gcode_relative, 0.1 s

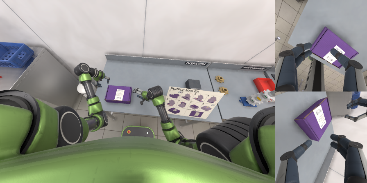R 424 35 189, 39 72 -57, 27 51 82, 49, tips 0 -34 146, 12 33 147, -12 33 147. L 496 329 205, 0 0 -100, 49 -87 0, 50, tips 0 34 145, 12 -33 147, -12 -33 146. Base. Camera 95 5 902, 44 3 -90, 7 -100 0

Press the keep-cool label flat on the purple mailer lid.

M2
